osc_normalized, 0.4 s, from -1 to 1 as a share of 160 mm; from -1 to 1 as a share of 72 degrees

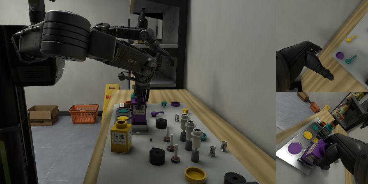R 443 -205 979, 1 0 -100, 17 99 0, 52, tips 13 7 105, 18 71 105, 3 71 105, -11 71 102, -23 67 92. L 662 130 1092, 1 0 -100, -92 40 0, 81, tips 13 10 103, 18 -89 104, 3 -90 105, -11 -90 102, -24 -88 86. Base. Camera 275 -942 1217, 21 95 -24, 98 -22 0

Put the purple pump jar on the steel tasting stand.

[-0.001, -0.004, -0.061, -0.002, -0.007, 0.000, 0.08, 0.000, 0.000, 0.000, 0.000, 0.000, 0.000, 0.000, 0.000, 0.000, 0.000, 0.000, 0.000, 0.000, 0.000, 0.000, 0.000, 0.000, 0.000, 0.000, 0.000, 0.000, -1.00, 0.000, 0.000, 0.000, 0.000, 0.000, 0.000, 0.000, 0.000, 0.000, 0.000, 0.000, 0.000, 0.000, 0.000, 0.000, 0.000, 0.000, 0.000]
